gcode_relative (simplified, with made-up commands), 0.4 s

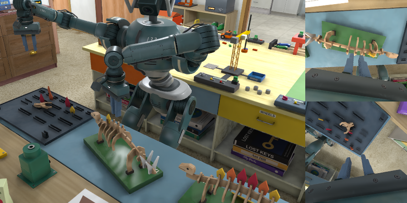R 368 -480 280, 0 1 -100, 71 -70 -1, 29. L 470 160 206, 0 -1 -100, -29 -96 1, 15. Base. Camera 1121 774 745, -72 -50 -49, -58 81 3

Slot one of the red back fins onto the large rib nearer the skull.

M100 (base) 0.0 -3.9 -0.2
